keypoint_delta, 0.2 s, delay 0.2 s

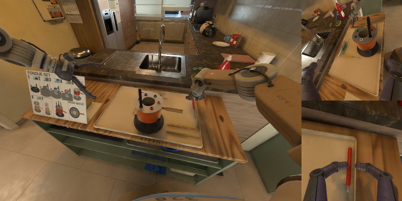R 328 539 572, 28 84 46, 96 -21 -19, 14, tips 0 -15 130, 0 15 131. L -247 271 419, 70 63 34, 13 35 -93, 126, tips 0 92 134, 0 -92 135. Base. Head -13 44. Camera 588, 0 69 72, 100 0 0

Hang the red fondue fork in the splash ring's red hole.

R498522499496501500504499498t500500500i500500500 L500500500500500500500500500i500500500 B500500500
